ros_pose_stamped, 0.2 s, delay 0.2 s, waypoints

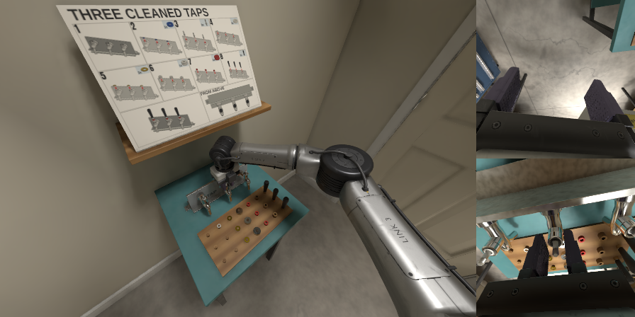R 618 -106 916, 0 0 -100, 31 -95 0, 25. L 356 353 1175, 0 0 -100, 0 -100 0, 94. Base. Head -19 44. Camera 238 -27 1424, 68 -23 -69, -32 -95 0
right_pose: {position: {x: 0.6175, y: -0.1063, z: 0.9160}, orientation: {x: -0.988, y: -0.157, z: 0.001, w: 0.000}}
right_gripper: {position: 0.0251}
left_pose: {position: {x: 0.3565, y: 0.3532, z: 1.1749}, orientation: {x: -1.000, y: -0.001, z: 0.000, w: 0.000}}
left_gripper: {position: 0.0940}
base: {forward: 0.0000, left: 0.0000, turn_left: 0.000}
head: {pan: -0.329, tilt: 0.767}

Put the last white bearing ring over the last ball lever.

right_pose: {position: {x: 0.6151, y: -0.1070, z: 0.9215}, orientation: {x: -0.988, y: -0.157, z: -0.004, w: -0.002}}
right_gripper: {position: 0.0279}
left_pose: {position: {x: 0.3565, y: 0.3531, z: 1.1749}, orientation: {x: -1.000, y: -0.001, z: 0.000, w: 0.000}}
base: {forward: -0.0002, left: -0.0002, turn_left: 0.001}
head: {pan: -0.325, tilt: 0.767}
